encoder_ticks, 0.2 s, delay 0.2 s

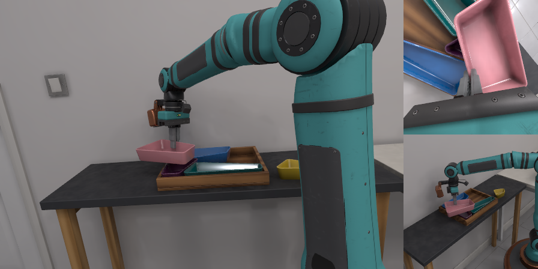R joints -32 0 101 7 81 -19, 547 340 109, -9 9 -99, -76 64 13, 4. Camera -272 198 348, 97 5 -25, 3 -100 -9
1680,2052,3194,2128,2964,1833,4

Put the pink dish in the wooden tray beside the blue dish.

1739,2034,3213,2082,3021,1268,0
